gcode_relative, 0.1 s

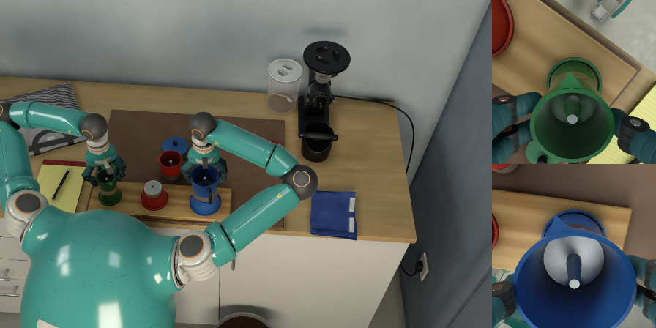R 391 -160 151, 1 0 -100, 38 -93 1, 75, tips 0 -46 145, 12 45 147, -12 46 146. L 332 133 116, 0 0 -100, -68 74 0, 48, tips 0 33 145, 12 -33 146, -12 -32 146. Base. Camera -628 -481 1551, 61 12 -78, 24 -97 4

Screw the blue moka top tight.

T1 G91 G1 X-0.3 Y0.2 Z-0.6 A0.2 B0.0 C-9.5 S60.3
T2 G91 G1 X-0.2 Y-0.6 Z-0.1 A0.0 B0.0 C-9.4 S33.6
